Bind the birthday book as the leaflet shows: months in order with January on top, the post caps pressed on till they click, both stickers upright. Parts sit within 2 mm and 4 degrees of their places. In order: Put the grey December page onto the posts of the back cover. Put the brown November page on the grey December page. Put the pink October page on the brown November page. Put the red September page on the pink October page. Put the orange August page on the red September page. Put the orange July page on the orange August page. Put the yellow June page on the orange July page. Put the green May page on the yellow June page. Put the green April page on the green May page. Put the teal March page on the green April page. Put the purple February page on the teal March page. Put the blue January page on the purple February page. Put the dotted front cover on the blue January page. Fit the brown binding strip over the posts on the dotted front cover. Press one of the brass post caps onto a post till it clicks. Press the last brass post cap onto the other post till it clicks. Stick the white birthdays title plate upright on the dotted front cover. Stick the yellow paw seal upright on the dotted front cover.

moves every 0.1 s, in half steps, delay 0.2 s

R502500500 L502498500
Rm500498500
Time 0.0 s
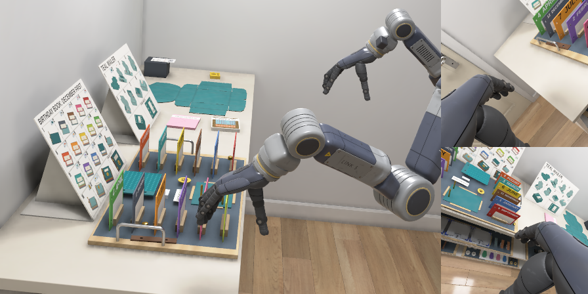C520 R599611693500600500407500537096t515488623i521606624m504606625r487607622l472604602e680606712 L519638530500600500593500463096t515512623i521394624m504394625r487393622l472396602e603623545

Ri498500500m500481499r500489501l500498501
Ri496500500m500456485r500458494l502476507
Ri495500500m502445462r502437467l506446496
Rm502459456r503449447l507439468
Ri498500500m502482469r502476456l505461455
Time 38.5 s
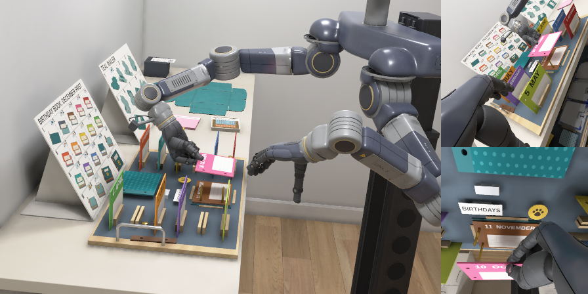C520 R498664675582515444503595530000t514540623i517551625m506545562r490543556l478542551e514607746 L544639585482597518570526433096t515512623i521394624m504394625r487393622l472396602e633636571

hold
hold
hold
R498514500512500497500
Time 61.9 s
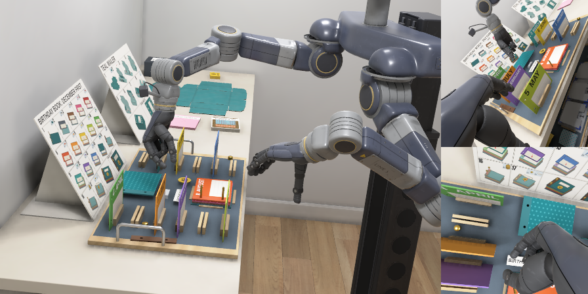C520 R477655647545579458425559530010t515529624i515564625m507544574r490540566l479539559e512588730 L544639585482597518570526433096t515512623i521394624m504394625r487393622l472396602e633637572

R503490456496492536500
R502494460496492536500
R504498464494490534500e505480482
R506500464494488534500
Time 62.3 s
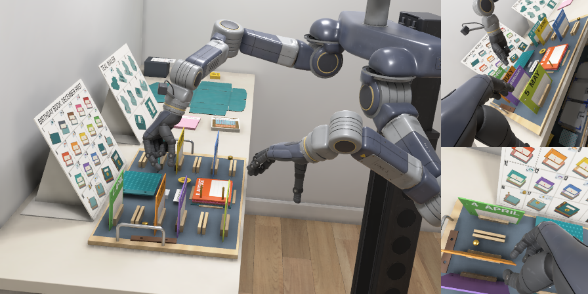C520 R476653637527586458412540525010t515529624i515564625m507544574r490540566l479539559e513585726 L544639585482597518570526433096t515512623i521394624m504394625r487393622l472396602e633637572

R506504470494488534500
R506508474494488534500
R503512480494486534500
R505516486494486530500
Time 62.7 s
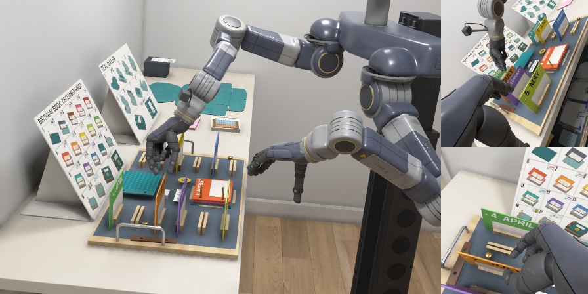C520 R476654629506589456402513514010t515529624i515564625m507544574r490540566l479539559e514581722 L544639585482597518570526433096t515512623i521394624m504394625r487393622l472396602e633636572

R506510494495490518500e500502494
hold
hold
hold
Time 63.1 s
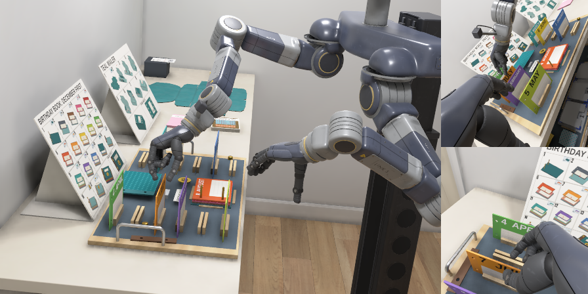C520 R476656626497588453400500506010t515529624i515564625m507544574r490540566l479539559e514581721 L544639585482597518570526433096t515512623i521394624m504394625r487393622l472396602e633636572

R502510502t500504500i500496500
R504520502
R504520502i500496500
R502514502t500503500i501496500
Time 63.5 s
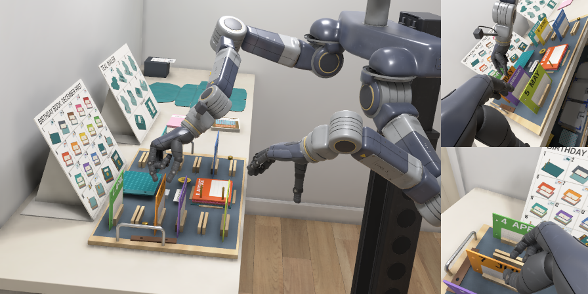C520 R476658626497588453400500506007t515531624i515563625m507544574r490540566l479539559e514582721 L544639585482597518570526433096t515512623i521394624m504394625r487393622l472396602e633636572

R502508504i501496500
R502504504t500503500i501496500
Rt500503500i500496500
R500500502t500503500i500496500
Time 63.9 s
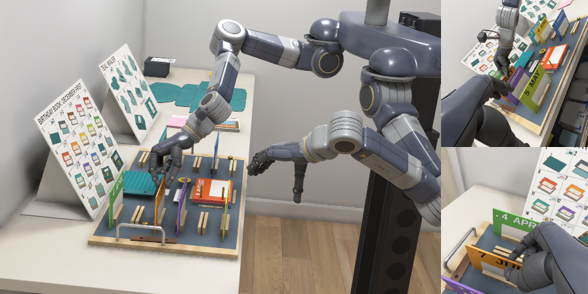C520 R477661626497588453400500506001t515534624i516558625m506544574r490540566l479539559e513584720 L544639585482597518570526433096t515512623i521394624m504394625r487393622l472396602e633636572

Rt500503500i500496500
Rt500503501i501496500
Rt499501500i500497500
R502494502t501508497i502491496m500500499r500500499
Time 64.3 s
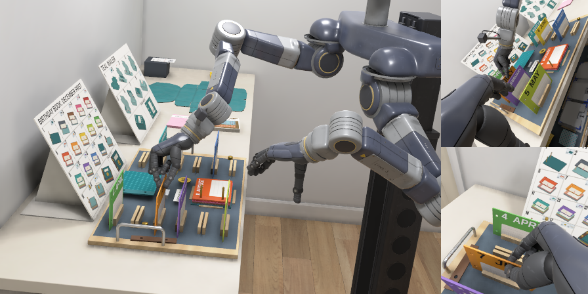C520 R476661626497588453400500506000t515537624i516553626m506544574r490540566l479539559e513585720 L544639585482597518570526433096t515512623i521394624m504394625r487393622l472396602e633636572

R502478502t502518492i503482491m500500497r500500497l500500497e502486500
R502456506500502496500t503526488i505476487l501500497e504472506
R497442518497502486500t503524489m500500497r500500497e502468526
R492436532495502476500t502524489m500500497r500500497l501501498e501472546
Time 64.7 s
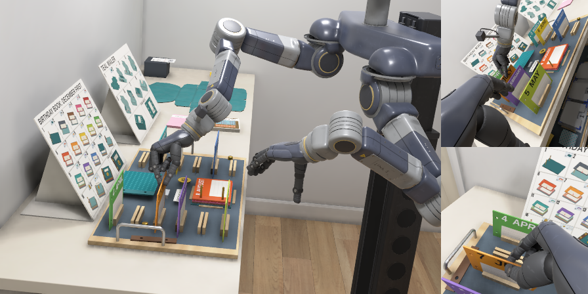C520 R477658627497588453400500506000t516539624i519551625m506544572r490540564l479539558e513583720 L544639585482597518570526433096t515512623i521394624m504394625r487393622l472396602e633636572

R485436551494504468500t504523490i504476488m500500497l500500498e500480562
R484438563494504466500t505523490m500500497r500500497l500500498e502488570
R488446569494504464500m500500497r500501497l500500498e502496566
R494456570496506464500
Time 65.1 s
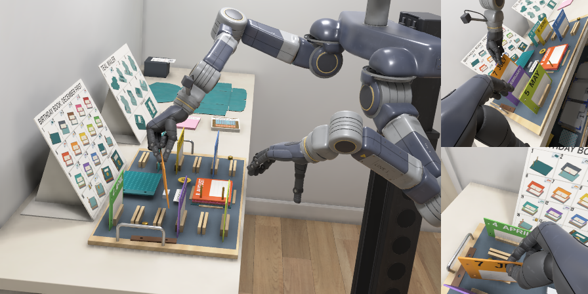C520 R474643636515585449403523509000t514540623i517551625m507544568r490540560l479540555e514576734 L544639585482597518570526433096t515512623i521394624m504394625r487393622l472396602e633637571

R502468566498506464500m500500497r500501498l500501498
R508480561500506464500
R517494553500506464500
R523508547502504464500t506523489m500501498r500501499l500501499
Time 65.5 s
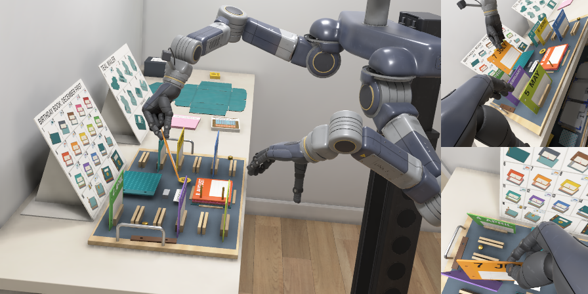C520 R474636649533578447412545513000t514540623i517551625m507544565r490541558l478540553e515577744 L544639585482597518570526433096t515512623i521394624m504394625r487393622l472396602e633636572

R528520540504504464500e497520510
R532528536504506464500e498520508
R536534530506506464500r499501499
R536540528506504464500
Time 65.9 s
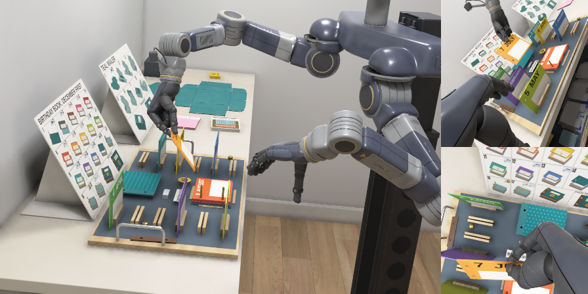C520 R481639659552566446430570518000t514540623i517551625m507545563r490542557l478541552e515582750 L544639585482597518570526433096t515512623i521394624m504394625r487393622l472396602e633637572

R537542526506504464500
R534546528506504464500
R534546528504504464500
R530544528504504464500e496536494
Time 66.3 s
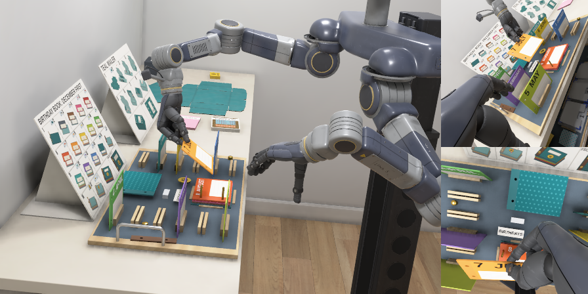C520 R489648665567552447453585524000t514540623i517551625m507545563r490542556l478542551e514590750 L544639585482597518570526433096t515512623i521394624m504394625r487393622l472396602e633637572

R526542528504504464500
R524542527504504464500t507523490
R522542527504504464500
R516538527504504466500
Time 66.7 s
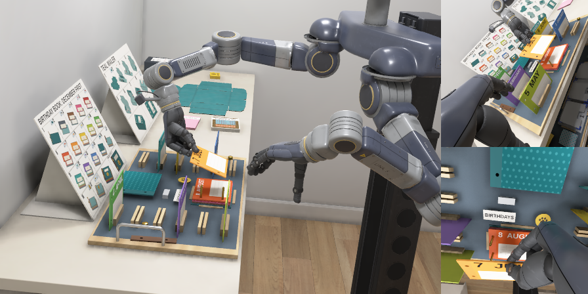C520 R496657671577533446479594528000t514540623i517551625m507545563r490542556l478542551e513599750 L544639585482597518570526433096t515512623i521394624m504394625r487393622l472396602e633636572

R511538523504502468500
R509534517502502470500
R506520508501502482500
hold
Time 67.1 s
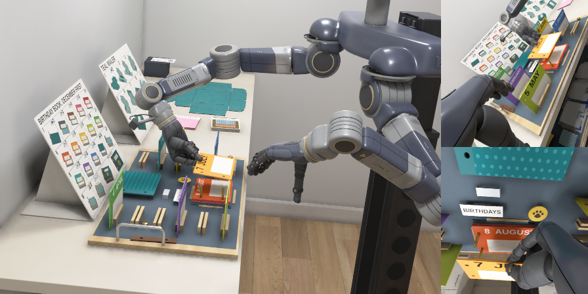C520 R498665675582515444504595530000t515540623i517551625m507545563r490542556l478542551e514609745 L544639585482597518570526433096t515512623i521394624m504394625r487393622l472396602e633636572

hold
hold
R502498502
hold
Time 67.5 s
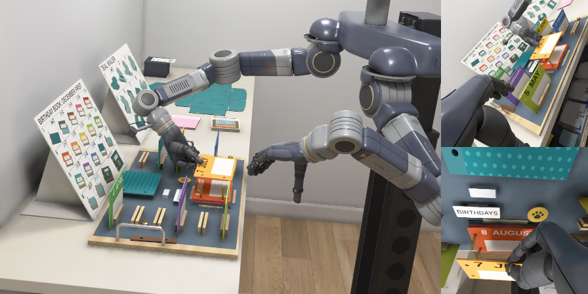C520 R499665675582513444506595530000t515540623i517551625m507545563r490542556l478542551e514610744 L544639585482597518570526433096t515512623i521394624m504394625r487393622l472396602e633636572

hold
R498512500508496498500t508523489
R496524500514494499500
R498522500510494499500
R502514500
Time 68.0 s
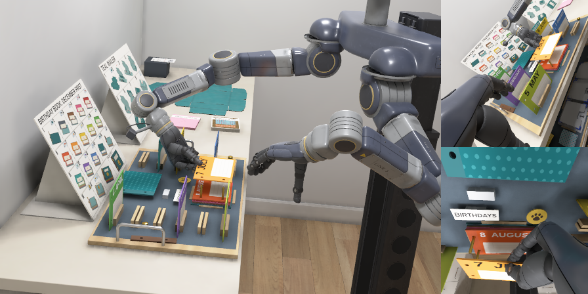C520 R498668675583515447506593536000t515540623i517551625m507545563r490542556l478542551e513611739 L544639585482597518570526433096t515512623i521394624m504394625r487393622l472396602e633636572

R504512502502500500500
R502512502504500500500
R502512502506500500500
R502510500508500500500
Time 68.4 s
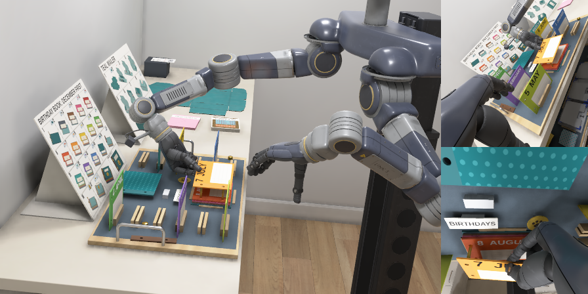C520 R498671675584516448506592538000t515540623i517551625m507545563r490542556l478542551e513612737 L544639585482597518570526433096t515512623i521394624m504394625r487393622l472396602e633636572

R502506500
hold
hold
hold
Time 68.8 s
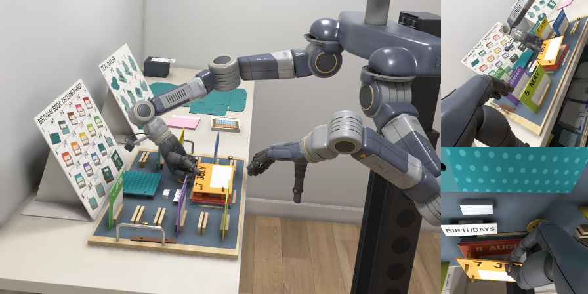C520 R498673675584519449506591542000t515540623i517551625m507545563r490542556l478542551e513612734 L544639585482597518570526433096t515512623i521394624m504394625r487393622l472396602e633636572

R502498502502500500500t504512496i502488495
R502500502506500498500t499500500i500499500
Rt500498500i499501500
R500500500t500498500i499503500
R496498492500500504500t501497499i499503499
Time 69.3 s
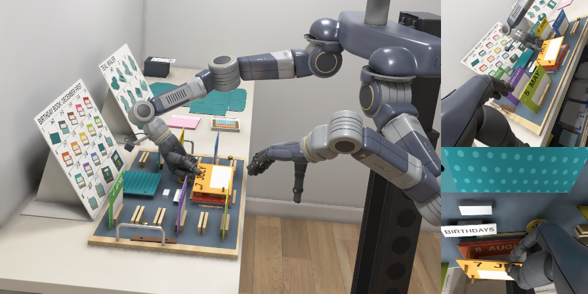C520 R498673675584519449506590544000t515539624i518552626m507545563r490542556l478542551e513612733 L544639585482597518570526433096t515512623i521394624m504394625r487393622l472396602e633636572

R493496486500500508500t501492500i499510500m500500502r500499502l500500502
R488494505501500514500i498510500m500497504r501497503l500499504e497476514
R482490529501500522500t500495501m500499507r500498506l500499503
R478482527500496530500m500500504r500499504l501498505
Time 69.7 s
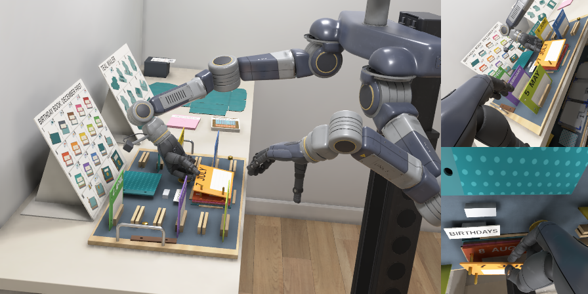C520 R496673673583523450502589545004t515533623i516560625m507545564r490542557l478541552e513610732 L544639585482597518570526433096t515512623i521394624m504394625r487393622l472396602e633637572

R479476511500490532500m500500503r500500503
R486466501498486532500i500499500m500500502r500500502
R490456501496484534500r500500502l500500502
R494452508496484534500m500500502r500500502e504444534 Le498500500
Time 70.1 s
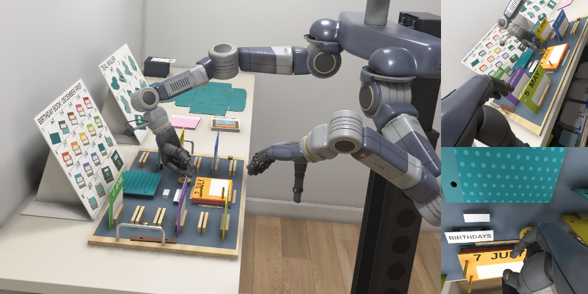C520 R492671677579539453484588545010t515530624i515565625m507543569r490540562l478539557e512603740 L544639586482597518570526433096t515512623i521394624m504394625r487393622l472396602e633637571

R493452514496484532500m500500502r500500502e506444532
R493454520494484532500m500500502r500500502l501500501
R494458528494486534500m499500502
R494464538494488534500m499500502
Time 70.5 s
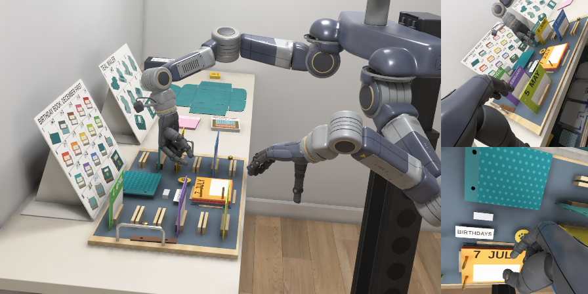C520 R489662678572557461457582539009t515530624i515564626m507543571r490540565l478539559e513591748 L544639585482597518570526433096t515512623i521394624m504394625r487393622l472396602e633637572

R495470544492488534500m500501502
R495478552490490533500m500501501e536468570
R496484562490492533500e544476577
R496488570490492533500e551500585
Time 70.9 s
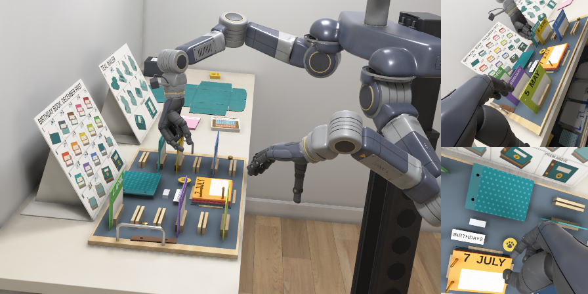C520 R487654686559572465434569529009t515530624i515564626m506543574r490540566l479539560e518582761 L544639585482597518570526433096t515512623i521394624m504394625r487393622l472396602e633637572

R496492572490492535500e559518590
R498498576490494535500e567514584
R500500576490494535500
R500502576490494533500
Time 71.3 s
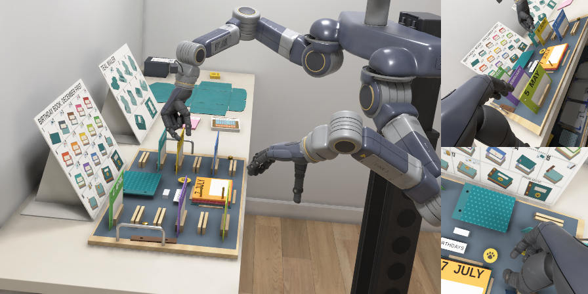C520 R485652700541583462416551520009t515530624i515564626m506544574r490540566l479539560e530581780 L544639585482597518570526433096t515512623i521394624m504394625r487393622l472396602e633637572

R500502572490494533500
R500504566492494536500e583520555
R501508558494494536500
R504516542494494534500
